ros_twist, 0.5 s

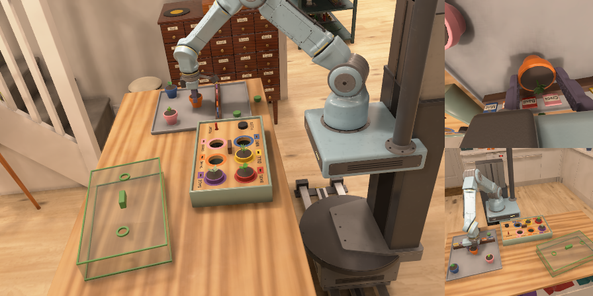R 592 -187 58, 0 0 -100, -3 -100 0, 53. Base. Camera 433 1175 760, 5 -82 -57, -99 2 -11

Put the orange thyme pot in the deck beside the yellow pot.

twist: {linear: {x: -0.023, y: 0.133, z: 0.113}, angular: {x: 0.00, y: 0.00, z: 0.00}}
gripper: {position: 0.049}
cmd_vel: {linear: {x: 0.000, y: 0.000}, angular: {z: 0.000}}
